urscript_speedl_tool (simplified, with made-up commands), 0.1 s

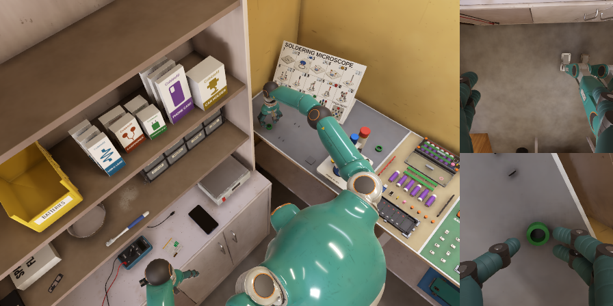R 84 1308 1023, -1 100 -1, -97 -1 -25, 37, tips 0 -27 145, 12 26 146, -12 26 147. L -278 1146 213, 0 100 0, 77 0 63, 126, tips 0 75 145, 12 -74 147, -12 -74 147. Base. Camera 1350, -8 84 54, 100 9 0

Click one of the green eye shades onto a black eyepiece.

right: speedl(in_tool([-0.001, 0.000, 0.056, 0.00, 0.00, 0.00]), a=5)
right: rq_move(180)
right: set_thumb([0.000, 0.000, 0.000])
right: set_index([0.000, 0.000, 0.000])
right: set_middle([0.000, 0.000, 0.000])
left: speedl(in_tool([0.000, 0.000, 0.000, 0.00, 0.00, 0.00]), a=5)
left: rq_move(0)
left: set_thumb([0.000, 0.000, 0.000])
left: set_index([0.000, 0.000, 0.000])
left: set_middle([0.000, 0.000, 0.000])
set_base([0.000, 0.000, 0.00])
